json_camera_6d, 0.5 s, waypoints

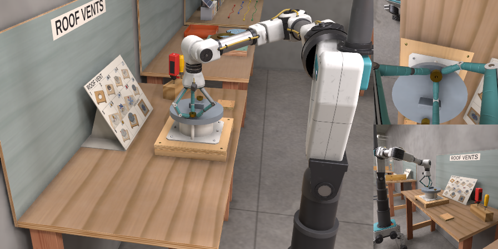R 24 -14 1681, -1 90 44, -87 -22 44, 31, tips 0 -21 166, 19 11 167, -18 11 166. Base. Camera 850, 0 -90 -43
{"arm": {"position": [0.024, -0.014, 1.681], "rotation": [-0.495, 0.378, -0.782, -0.869, -0.225, 0.441], "gripper": 0.031, "thumb": [0.000, -0.021, 0.166], "index": [0.019, 0.011, 0.167], "middle": [-0.018, 0.011, 0.166]}, "base": [0.000, 0.000, 0.000]}

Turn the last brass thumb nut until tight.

{"arm": {"position": [0.023, -0.014, 1.681], "rotation": [0.650, 0.342, -0.679, -0.760, 0.282, -0.585], "gripper": 0.034, "thumb": [0.000, -0.023, 0.167], "index": [0.020, 0.011, 0.167], "middle": [-0.020, 0.011, 0.167]}, "base": [0.000, 0.000, 0.000]}
